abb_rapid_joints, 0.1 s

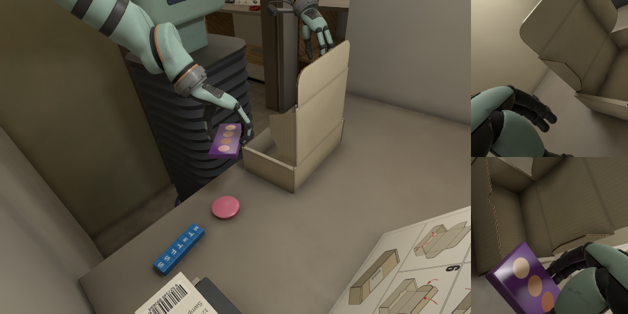R joints 104 74 -137 124 23 -34 95, 430 -273 967, 11 -17 -98, 84 54 0, 51, tips 13 8 105, 17 71 106, 3 72 105. L joints 58 54 -68 129 50 -81 93, 428 82 1008, 16 -7 -98, -90 40 -17, 40, tips 13 -13 105, 18 -66 105, 3 -65 105. Torso joints 335. Base. Camera 775 -571 1286, -57 52 -63, 74 66 -12
T_ROB_R: MoveAbsJ [104.1,74.1,-136.5,123.9,22.5,-34.2,94.8], vmax, fine, tool0;
T_ROB_R: g_MoveTo 50.8;
T_ROB_R: Set_thumb [13.3,7.9,104.7];
T_ROB_R: Set_index [17.2,70.9,105.6];
T_ROB_R: Set_middle [3.3,71.7,105.4];
T_ROB_L: MoveAbsJ [58.2,53.9,-67.9,128.6,50.0,-80.8,92.5], vmax, fine, tool0;
T_ROB_L: g_MoveTo 39.8;
T_ROB_L: Set_thumb [13.0,-13.1,104.5];
T_ROB_L: Set_index [17.8,-65.7,105.3];
T_ROB_L: Set_middle [3.0,-65.2,105.3];
Set_torso [335.4];
Set_base [0.0,0.0,0.0];

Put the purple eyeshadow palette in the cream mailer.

T_ROB_R: MoveAbsJ [98.3,67.5,-125.4,127.8,37.5,-54.5,103.8], vmax, fine, tool0;
T_ROB_R: g_MoveTo 36.3;
T_ROB_R: Set_thumb [14.3,27.9,102.5];
T_ROB_R: Set_index [16.8,57.4,104.7];
T_ROB_R: Set_middle [3.5,65.1,104.4];
T_ROB_L: MoveAbsJ [58.4,54.1,-67.7,128.7,50.5,-80.8,92.4], vmax, fine, tool0;
T_ROB_L: Set_thumb [13.0,-13.0,104.5];
T_ROB_L: Set_index [17.9,-65.6,105.4];
T_ROB_L: Set_middle [3.0,-65.1,105.3];
Set_torso [333.2];
Set_base [0.0,-0.1,0.0];
